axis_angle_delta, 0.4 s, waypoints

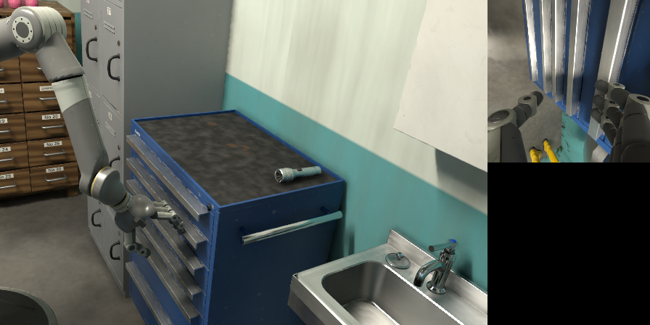R 112 -653 801, 44 -44 -78, 55 -55 62, 93, tips 0 -60 176, 30 56 178, 0 56 178, -30 56 178. Camera -961 -1061 1603, 89 16 -42, 22 -97 11

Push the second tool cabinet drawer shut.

position: -0.4 0.5 -0.1; rotation: 0.84 0.45 -0.29 0.7; gripper: 9.8; index: 0.0 0.6 0.1; middle: 0.0 0.4 0.1; ring: 0.0 0.4 0.1
